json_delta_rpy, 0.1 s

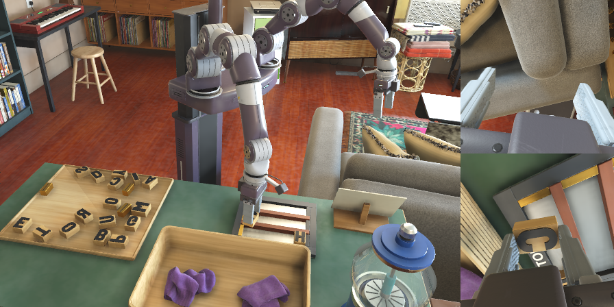R 454 -400 97, 1 -4 -100, -26 96 -4, 49. L 569 234 258, 16 0 -99, 0 -100 0, 94. Base. Camera 974 -1157 895, -53 66 -54, 77 64 3

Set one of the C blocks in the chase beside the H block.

{"right": {"position": {"x": 21.3, "y": 12.8, "z": -3.4}, "rotation": {"roll": -0.1, "pitch": 0.0, "yaw": 2.9}, "grip": 0.42}}
